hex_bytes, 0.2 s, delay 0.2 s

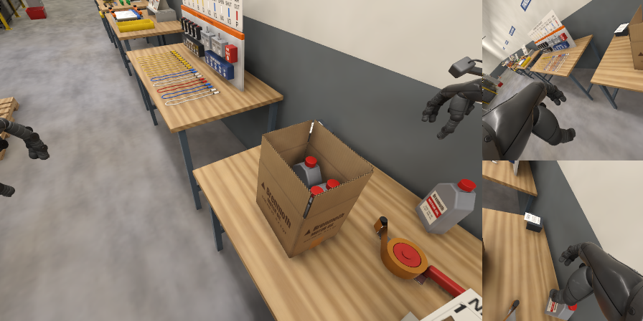R 493 323 470, -1 100 0, 20 0 98, 58, tips 15 10 124, 24 83 126, 6 83 125, -10 40 66, -22 39 60. L -359 262 253, 1 99 14, -9 14 -99, 58, tips 15 -11 124, 24 -83 126, 6 -84 126, -10 -40 66, -21 -39 59. Base. Head 0 43. Camera 1483, 0 69 73, 100 0 0

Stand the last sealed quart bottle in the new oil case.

60D84C94D8068138FB64B8008008008008008008008008008008008008008008008018047FE800800800654800800800800800800800800800800800800800800800800800800800800
